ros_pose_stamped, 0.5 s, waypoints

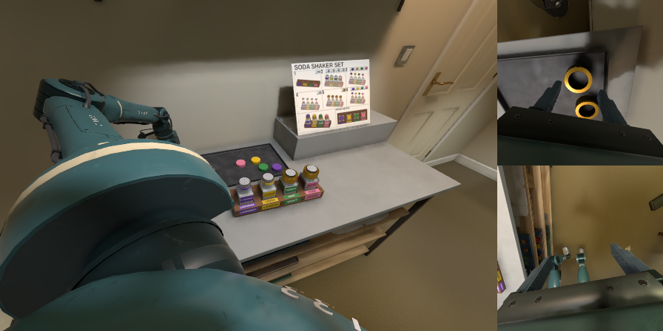R 515 -219 281, 0 0 -100, 0 -100 0, 110. L 159 745 51, 2 0 -100, 61 80 1, 68. Base. Head 54 40. Camera 78 69 513, 46 62 -64, 81 -59 0
right_pose: {position: {x: 0.5149, y: -0.2190, z: 0.2809}, orientation: {x: 1.000, y: 0.000, z: 0.001, w: 0.000}}
right_gripper: {position: 0.1100}
left_pose: {position: {x: 0.1590, y: 0.7449, z: 0.0510}, orientation: {x: 0.320, y: 0.947, z: 0.001, w: 0.008}}
left_gripper: {position: 0.0682}
base: {forward: 0.0000, left: 0.0000, turn_left: 0.000}
head: {pan: 0.937, tilt: 0.697}

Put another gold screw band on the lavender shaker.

right_pose: {position: {x: 0.5161, y: -0.2193, z: 0.2801}, orientation: {x: 1.000, y: 0.000, z: 0.000, w: 0.000}}
left_pose: {position: {x: 0.1602, y: 0.7452, z: 0.0506}, orientation: {x: 0.320, y: 0.947, z: 0.001, w: 0.007}}
base: {forward: -0.0123, left: 0.0049, turn_left: 0.000}
head: {pan: 0.934, tilt: 0.697}
